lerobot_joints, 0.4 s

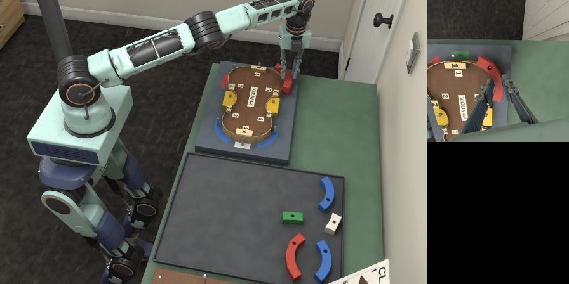R joints -27 73 42 33 -41 81 -57, 580 431 93, 0 0 -100, 96 28 0, 24. Torso joints 407. Base. Camera 578 -859 1150, -14 65 -75, 98 20 0
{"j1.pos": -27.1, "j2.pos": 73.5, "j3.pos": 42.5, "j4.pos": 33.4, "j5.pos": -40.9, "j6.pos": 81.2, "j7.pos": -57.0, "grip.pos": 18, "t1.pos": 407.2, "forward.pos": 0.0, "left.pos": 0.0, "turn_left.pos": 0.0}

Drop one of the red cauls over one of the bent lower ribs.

{"j1.pos": -26.9, "j2.pos": 73.9, "j3.pos": 42.3, "j4.pos": 33.8, "j5.pos": -40.9, "j6.pos": 80.4, "j7.pos": -56.8, "grip.pos": 10, "t1.pos": 407.2, "forward.pos": -0.2, "left.pos": 0.0, "turn_left.pos": 0.0}
